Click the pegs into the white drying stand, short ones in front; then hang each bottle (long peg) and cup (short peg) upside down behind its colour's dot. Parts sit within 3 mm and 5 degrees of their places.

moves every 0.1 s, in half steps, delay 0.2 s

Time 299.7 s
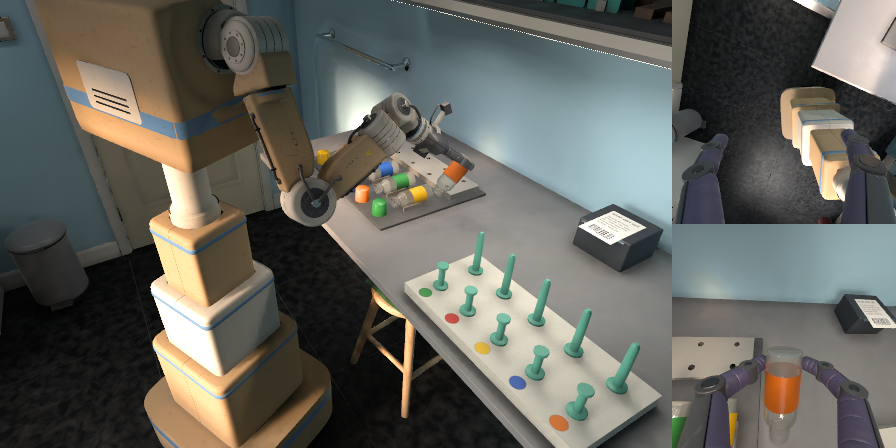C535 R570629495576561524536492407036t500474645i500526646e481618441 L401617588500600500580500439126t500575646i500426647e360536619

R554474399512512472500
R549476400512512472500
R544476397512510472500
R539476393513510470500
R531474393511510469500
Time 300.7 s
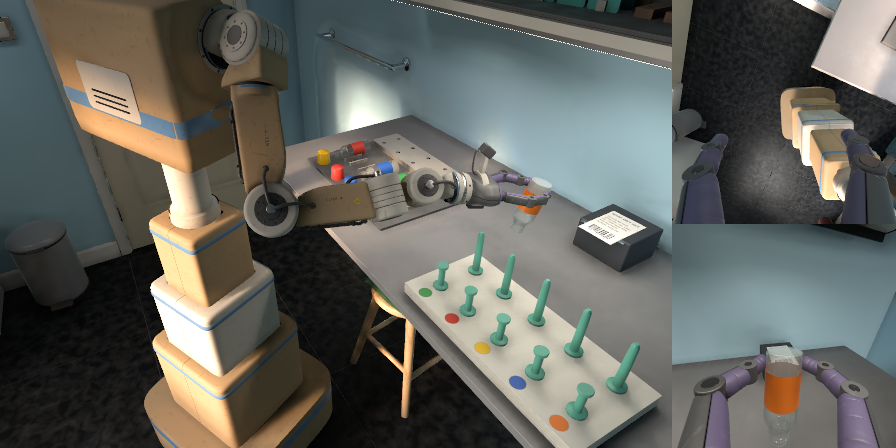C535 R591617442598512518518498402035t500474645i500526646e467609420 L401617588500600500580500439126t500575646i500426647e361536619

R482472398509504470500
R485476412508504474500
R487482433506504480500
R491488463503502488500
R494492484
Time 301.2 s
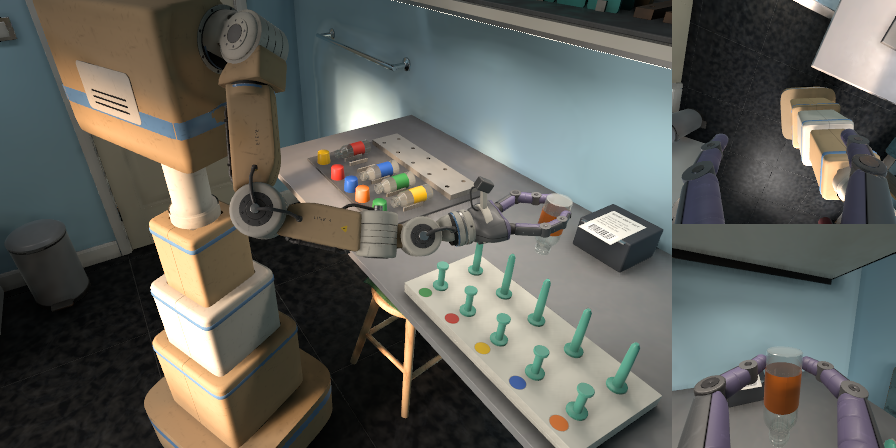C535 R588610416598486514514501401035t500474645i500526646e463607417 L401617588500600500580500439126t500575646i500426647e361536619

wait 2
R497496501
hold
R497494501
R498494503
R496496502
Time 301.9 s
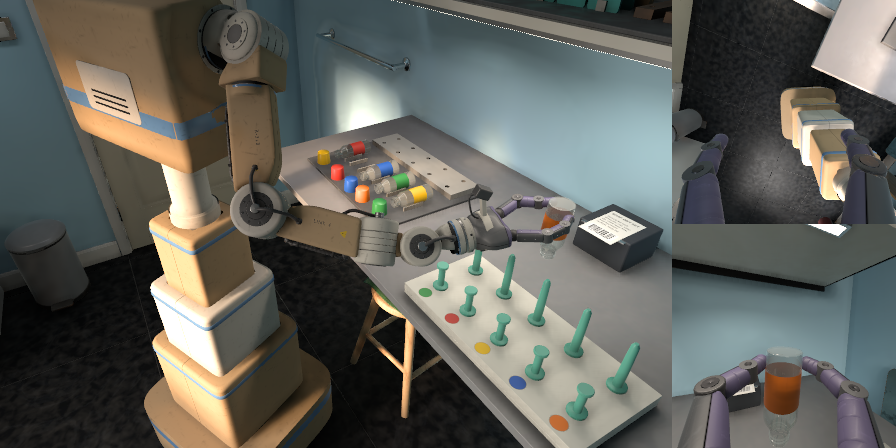C535 R587609413598483513514501401035t500474645i500526646e464607417 L401617588500600500580500439126t500575646i500426647e361536619

hold
hold
hold
B499498500
B495492500
B489483500
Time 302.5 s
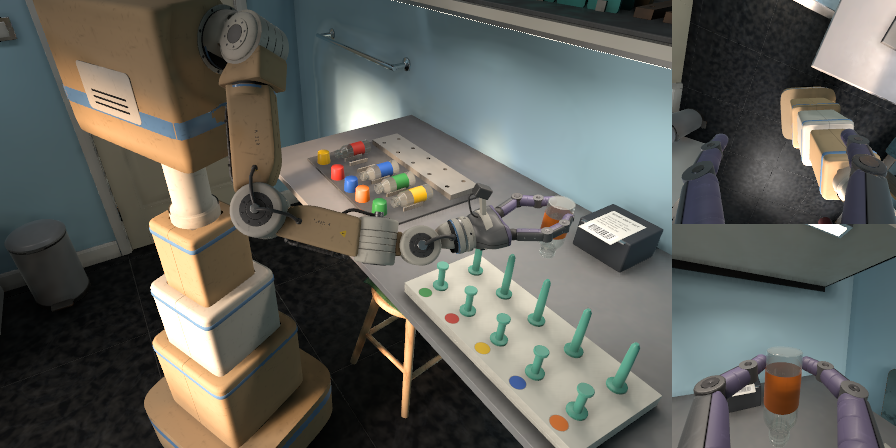C535 R587609413598483513514501401035t500474645i500526646e464608417 L401617588500600500580500439126t500575646i500426647e361536619

B483475500
B479467500
B476462499
B474459499
B473458499
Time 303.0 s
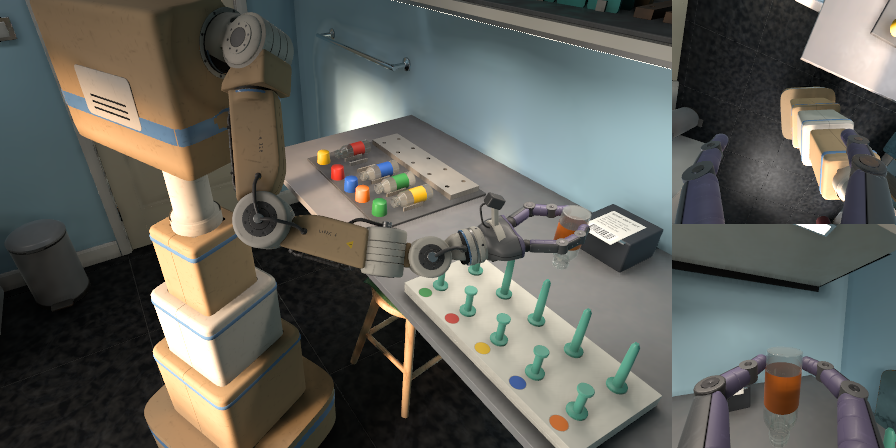C535 R590609405598482513514501401035t500474645i500526646e468608406 L403617580500600500580500439126t500575646i500426647e365536608

B474459500
B476463500
B479467500
B485476499
B490484499
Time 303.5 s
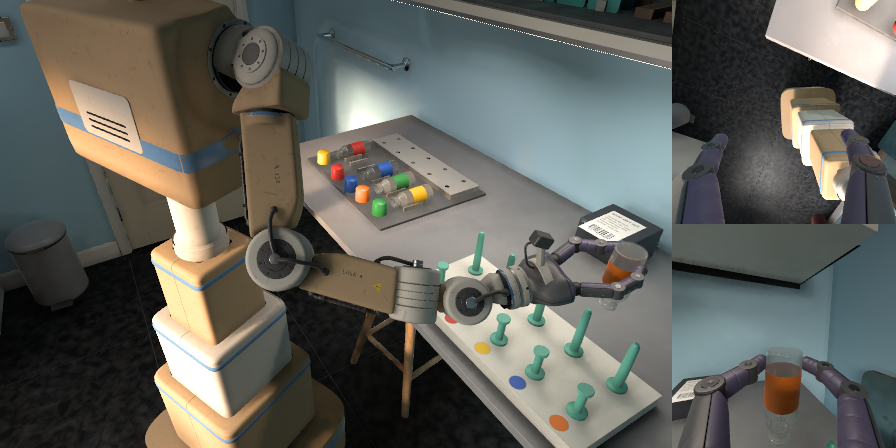C535 R600609379598483513514501401035t500474645i500526646e476608383 L414617554500600500579500439126t500575646i500426647e373537585

hold
hold
hold
hold
hold
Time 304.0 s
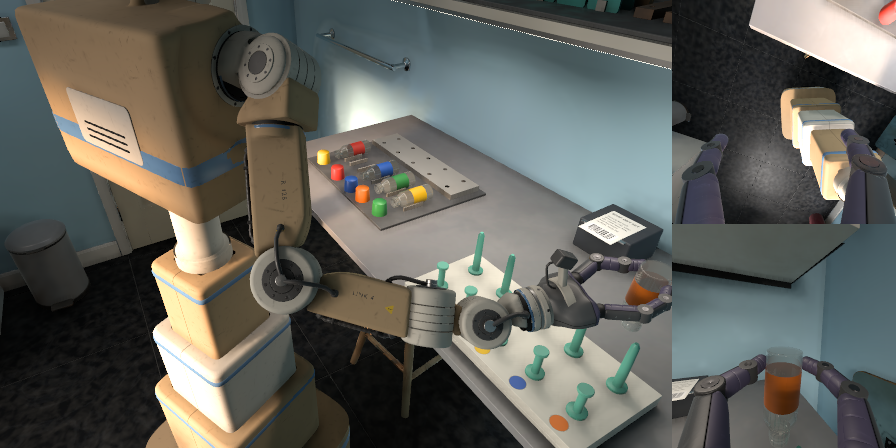C535 R602609371598482513514501401035t500474645i500526646e478608375 L416617546500600500579500439126t500575646i500426647e376537577

hold
hold
hold
hold
hold
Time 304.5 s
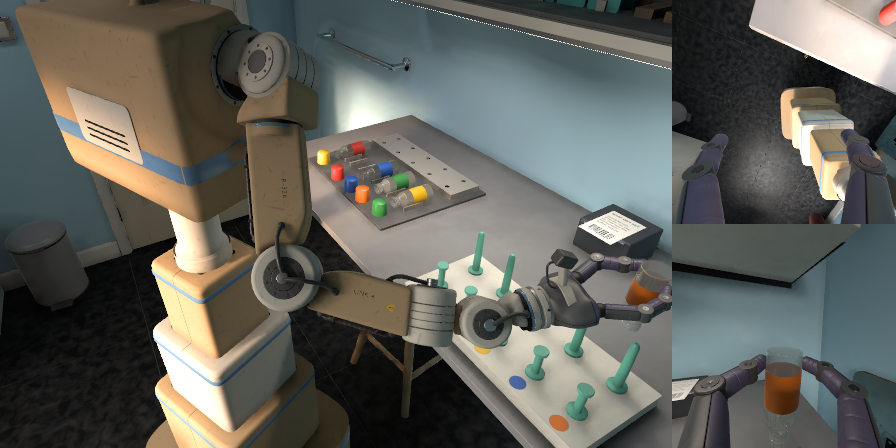C535 R602609371598483513514501401035t500474645i500526646e479608375 L417617546500600500579500439126t500575646i500426647e376536577

hold
R500496483498500499500
R500496468495500497500
R498506467494500498500
R496520478496500499500
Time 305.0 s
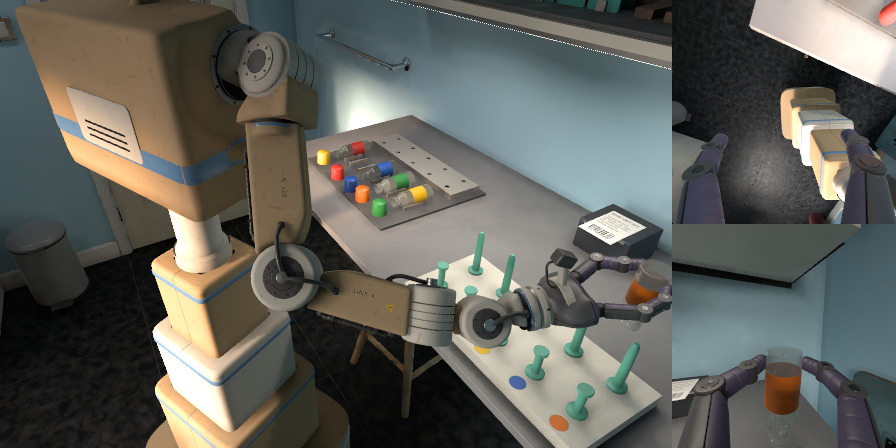C535 R602609370598482513513501401035t500474645i500526646e479607374 L417617546500600500579500439126t500575646i500426647e376536577

R496532488
R498540496
R497554501
R497566501
R497572501
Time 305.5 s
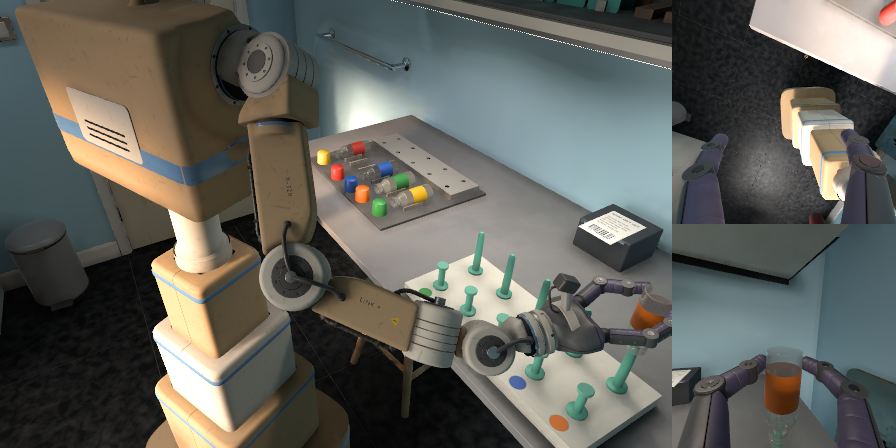C535 R602616365597482514514498401035t500474645i500526646e482607374 L417617546500600500579500439126t500575646i500426647e376536577

R498564499
R498550499500500500500
R498532499
R497518501
R496506499t500509498i500487497
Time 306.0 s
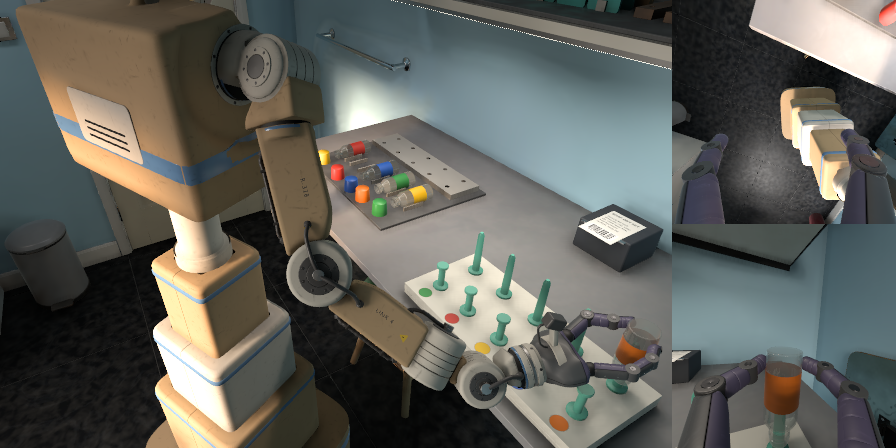C535 R602632365597482514514498401035t500474645i500526646e491610380 L417617546500600500579500439126t500575646i500426647e376536577

Rt500503499i500496499
Rt500499500i500501500
Rt500497500i500503500
Rt500495500i500504500
Rt500493500i500507500
Ri500505500
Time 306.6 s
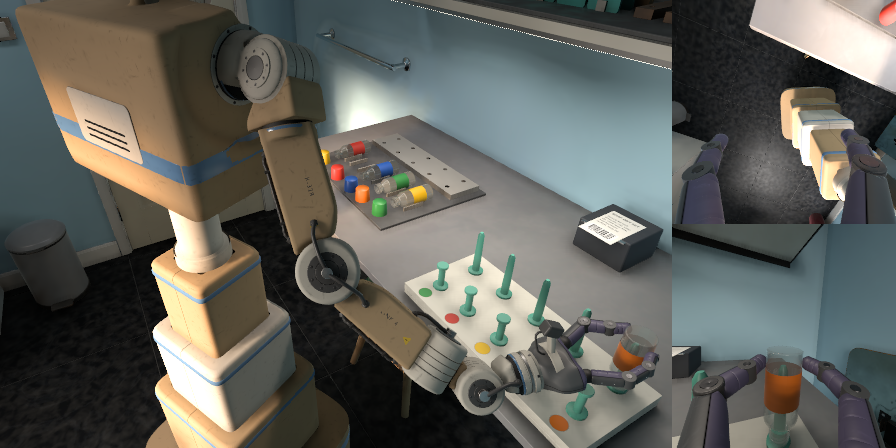C535 R602635365597482514514498401040t500472646i500528646e493610381 L417617546500600500579500439126t500575646i500426647e376536577

hold
hold
hold
hold
hold
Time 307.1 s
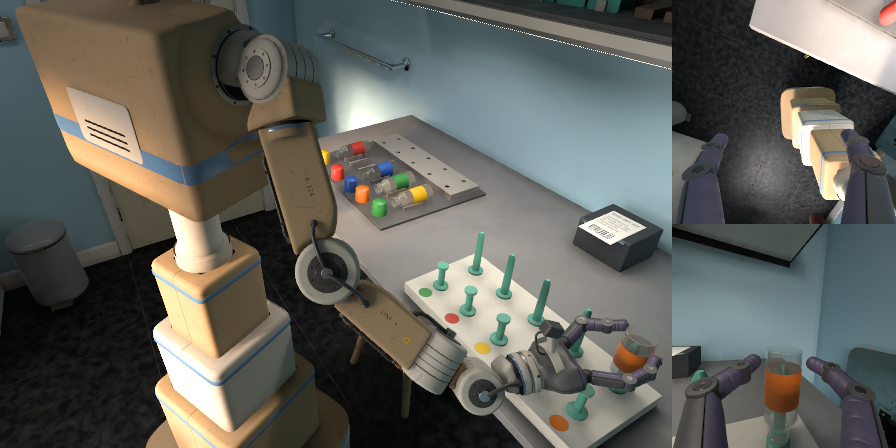C535 R602635365597482514514498401052t500465646i500534646e493610381 L417617546500600500579500439126t500575646i500426647e376536577

R481484497
R462472499
R445460516498496506500
R441452540497494512500
R450452570493490517500
R465458595493486522500e433476474
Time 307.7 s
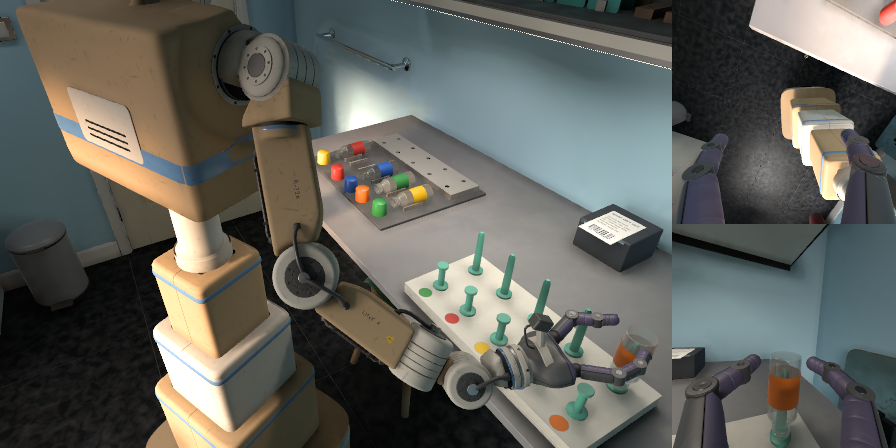C535 R597631366598484515514498401052t500465646i500534646e482610378 L417617546500600500579500439126t500575646i500426647e376536577

R477464608493484524500
R482468609492484526500
R483470607492484526500
R484472610492484526500
R484474610492486526500
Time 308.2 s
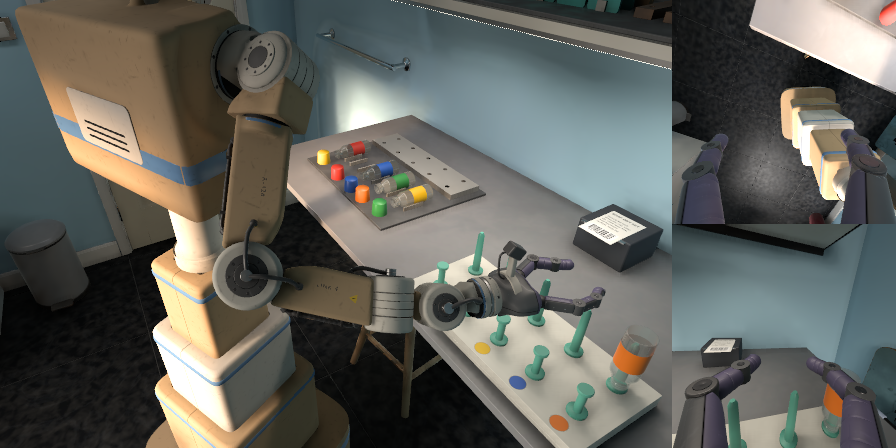C535 R589623386597502524524496403052t500465646i500534646e465605373 L417617546500600500579500439126t500575646i500426647e376537577

R482480611490486525500
R482484611490488525500
R481490613491490523500
R482494609493492522500
R479498609493492522500
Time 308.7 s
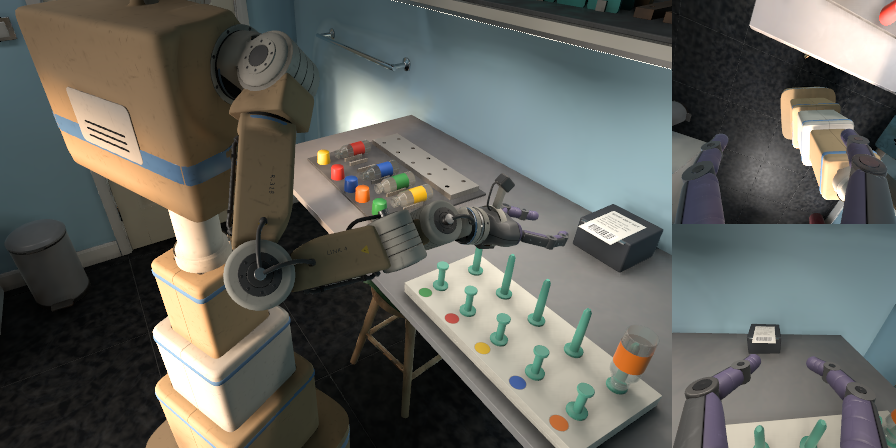C535 R585618419589529535538496407052t500465646i500534646e471603369 L417617546500600500579500439126t500575646i500426647e376537577

R476504610493494522500
R475508609494496520500
R474512610493496517500
R473516607493496517500e579520568
R470520605492498519500e561532595
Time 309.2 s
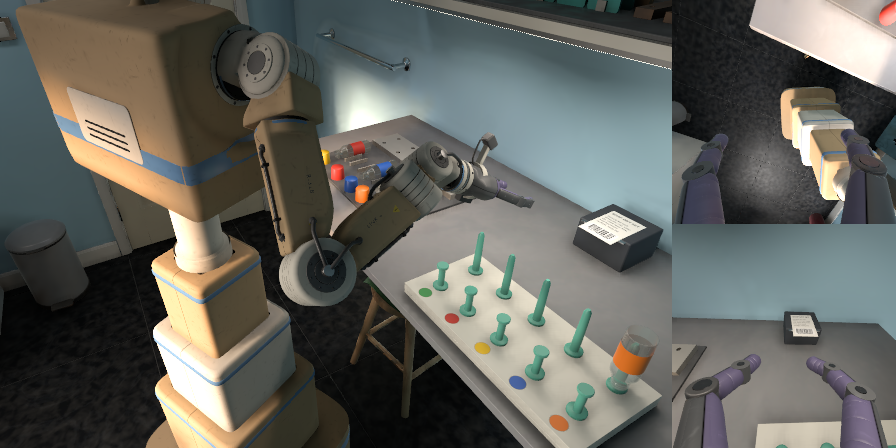C535 R580619447580547537543498410052t500465646i500534646e491607376 L417617546500600500579500439126t500575646i500426647e376536577

R467522606491500520500e533546622
R461524607491498520500e517546632
R456524611490498522500e518530631
R452524606488498525500e516518627
R449524603486500527500e507508628
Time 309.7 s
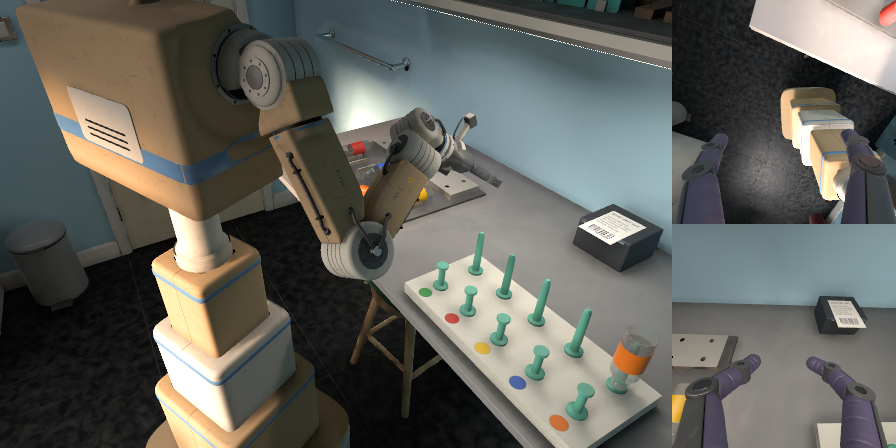C535 R573625475571562534544499410052t500465646i500534646e504615401 L417617546500600500579500439126t500575646i500426647e377536577

R448524598488500528500e501498624
R448522595488500528500
R441524593486500531500
R438526591483500532500
R438524591483500532500
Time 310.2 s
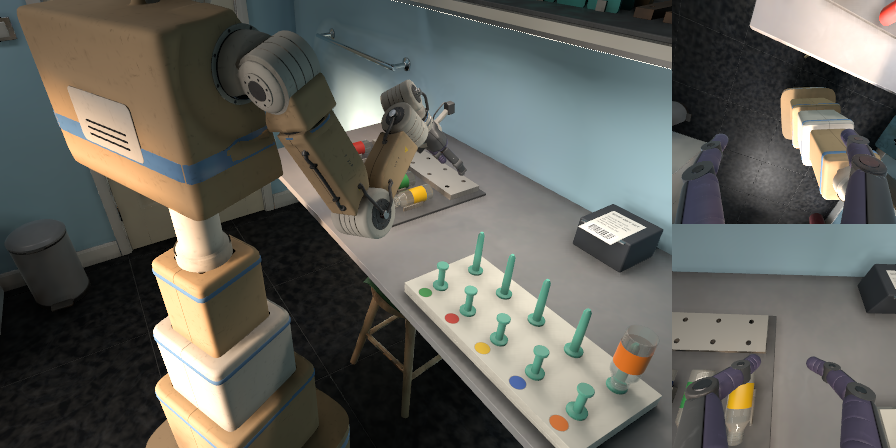C535 R561632501554580526544499410052t500465646i500534646e507617431 L417617546500600500579500439126t500575646i500426647e377536577

R440524588485500533500
R441524583486498531500
R444524578487498530500
R457518560490500522500
R467512541493500517500
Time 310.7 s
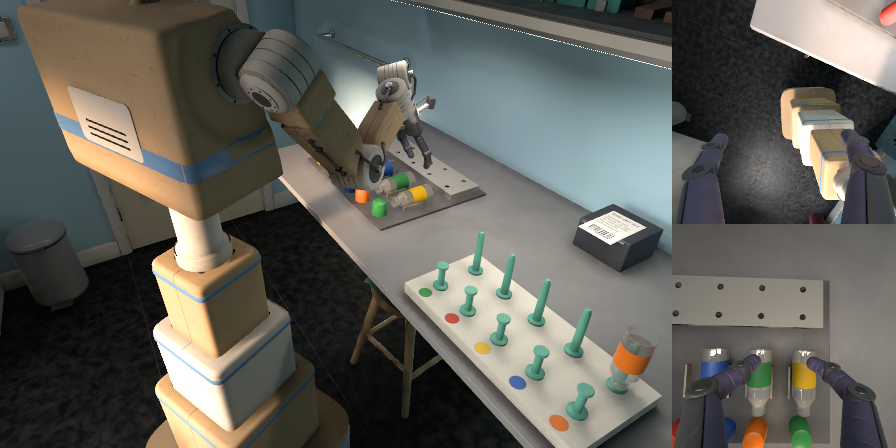C535 R546640525528595513545499411052t500465646i500534646e505607458 L416617546500600500579500439126t500575646i500426647e377536577

R483506518
hold
hold
hold
hold
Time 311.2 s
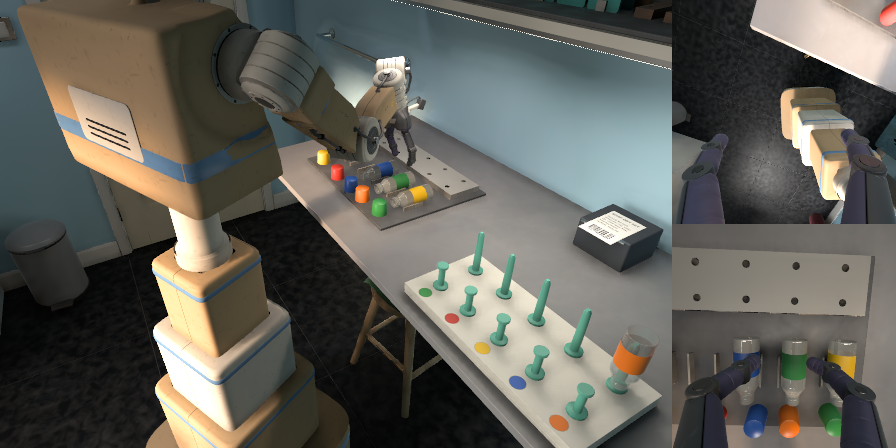C535 R538644535516598507545499411052t500465646i500534646e504599469 L416617547500600500579500439126t500575646i500426647e376536577

hold
R501498496
R502498494
R502498494
hold
hold
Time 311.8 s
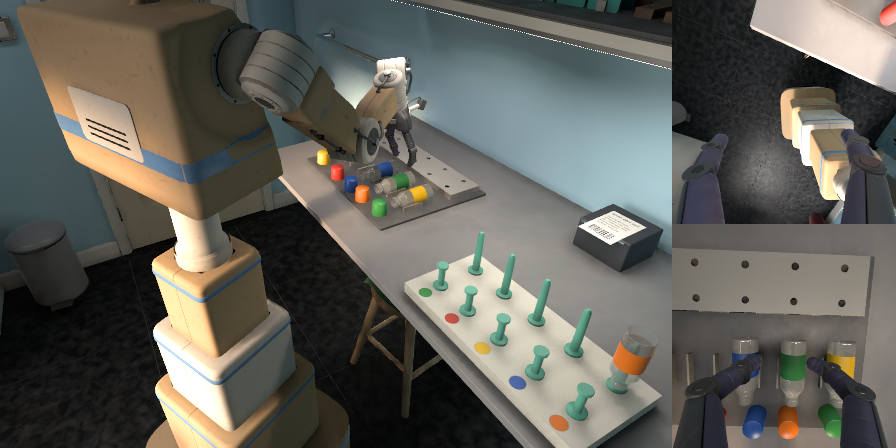C535 R539644535516598508545500411052t500465646i500534646e504599468 L416617546500600500579500439126t500575646i500426647e376536577

hold
B502507500
B506520501
B511532502
B512535503
B509527502
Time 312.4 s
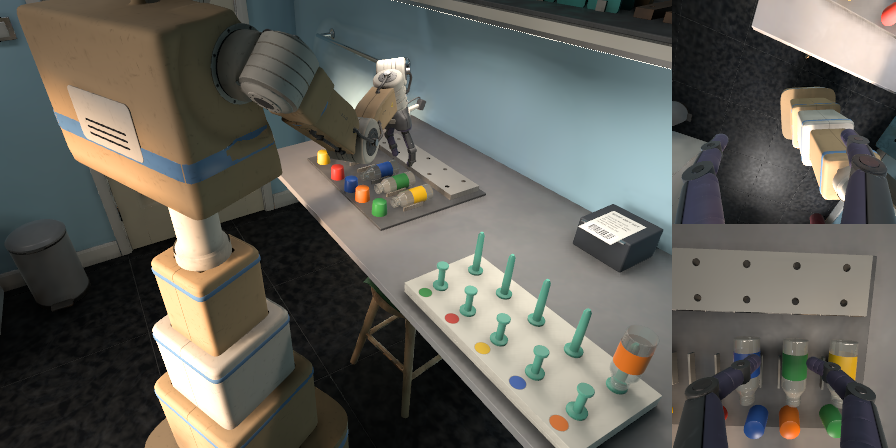C535 R538644536516598508545500411052t500465646i500534646e502599471 L415617548500600501579501439126t500575646i500426647e374536580

B504513501
hold
hold
hold
hold
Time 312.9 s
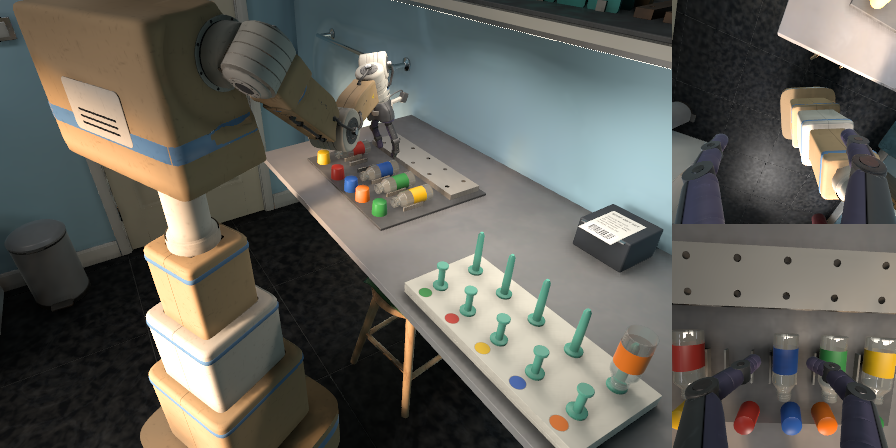C535 R530644548516598508546499411052t500465646i500534646e496600481 L407617559500600500580500440126t500575646i500426647e368536589

hold
hold
hold
hold
hold
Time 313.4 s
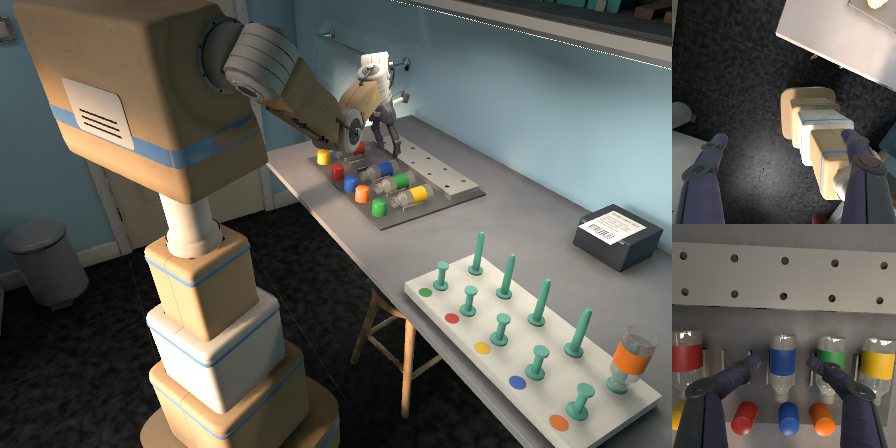C535 R530644548516598508546500411052t500465646i500534646e496599481 L407617559500600500580500440126t500575646i500426647e367536589

R503512499
R506530502
R509546504
R509554504
R508548503
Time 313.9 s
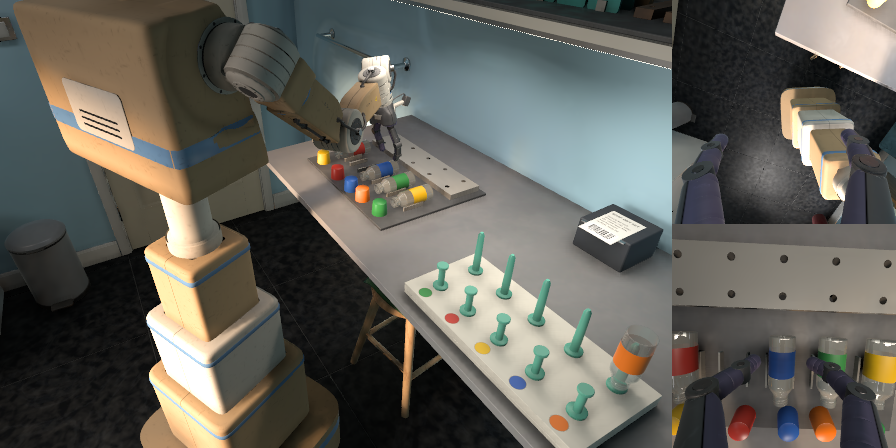C535 R531647548516598508546500411052t500465646i500534646e496599481 L407617559500600500580500440126t500575646i500426647e367536589

R506534499502500501500t500504500i500495500
R503518499
Rt500504500
Rt500504500i500496500
Rt500504500i500496500
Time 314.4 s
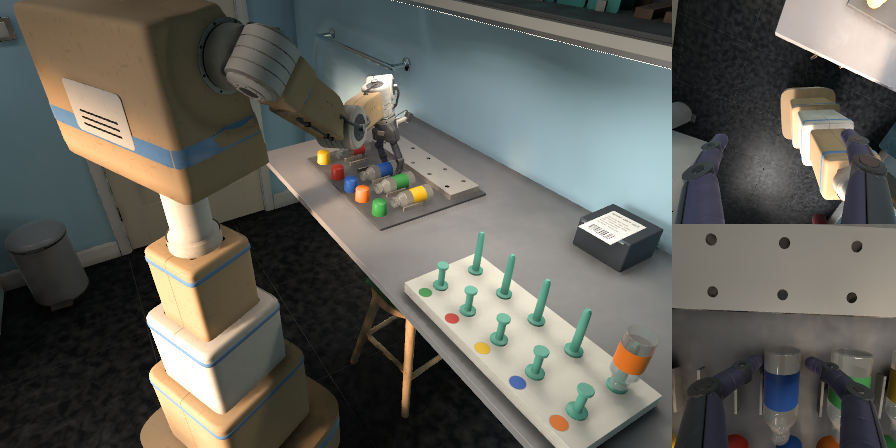C535 R533658549515599508546500411047t500468646i500531646e498598481 L407617558500600500580500440126t500575646i500426647e367536589

Rt500504500i500496500
Rt500499500i500496500
Rt500502500
Rt500507499i500490498
Rt500512497i500485495
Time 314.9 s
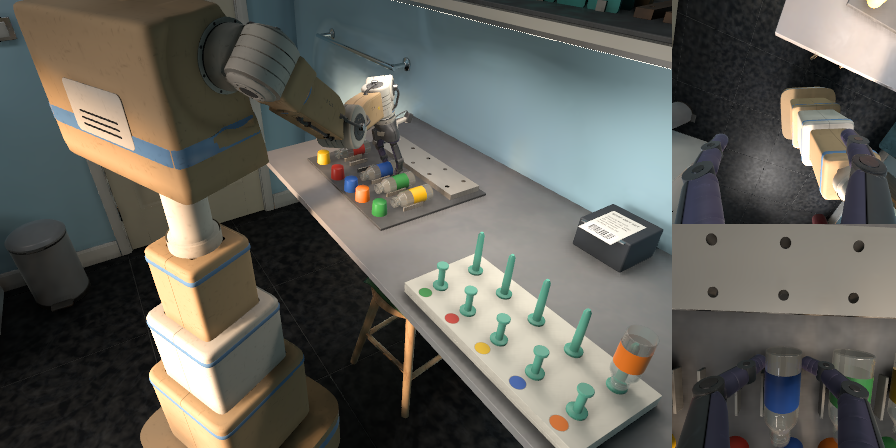C535 R533658549515598508546500411039t500472646i500527646e498598481 L407617558500600500580500440126t500575646i500426647e367536589

R498496496t500512497i500483495
Rt500513496i500482494
hold
hold
R501478491501500498500
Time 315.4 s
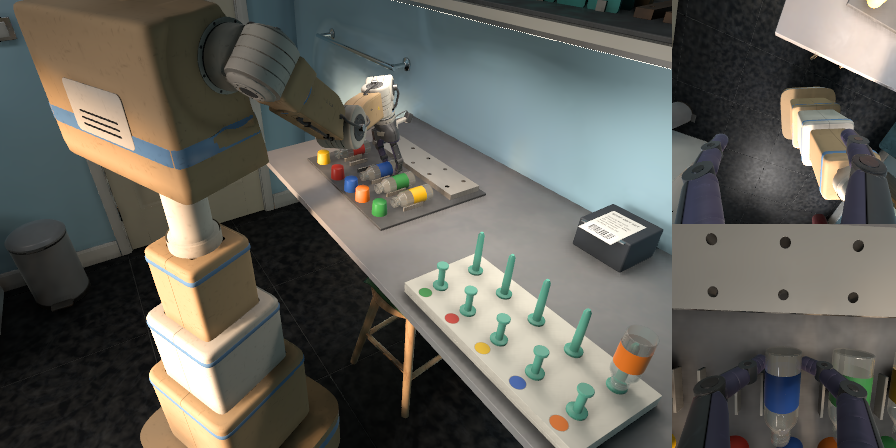C535 R533658549515598508546500411036t500473646i500525646e498598481 L407617558500600500580500440126t500575646i500426647e367536589

R508458484501500496500
R522438467501500491500
R536430450505500486500
R548432433506500480500
R557438423507500478500
